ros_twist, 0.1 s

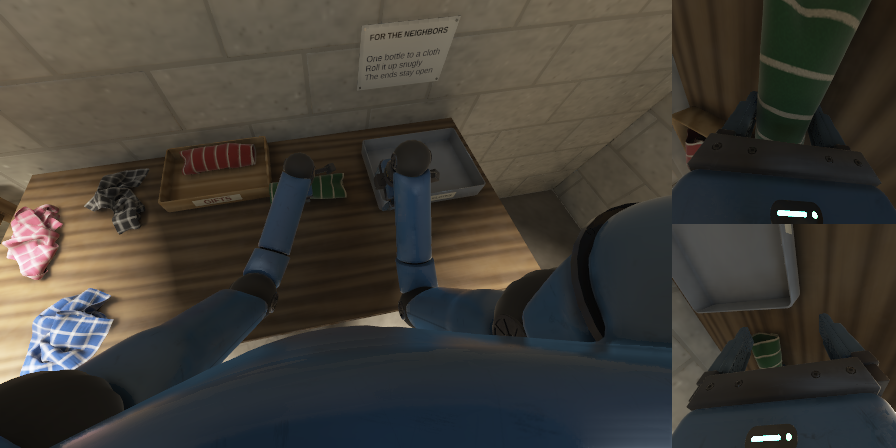R 506 -234 129, 34 0 -94, -94 1 -34, 93. L 628 -9 33, 40 0 -92, -92 1 -40, 68. Base. Camera 94 -13 745, 47 -9 -88, -19 -98 0

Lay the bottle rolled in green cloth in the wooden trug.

right_twist: {linear: {x: 0.000, y: 0.000, z: 0.000}, angular: {x: 0.00, y: 0.00, z: 0.00}}
right_gripper: {position: 0.093}
left_twist: {linear: {x: 0.000, y: 0.000, z: 0.030}, angular: {x: 0.00, y: 0.00, z: 0.00}}
left_gripper: {position: 0.060}
cmd_vel: {linear: {x: 0.000, y: 0.000}, angular: {z: 0.00}}
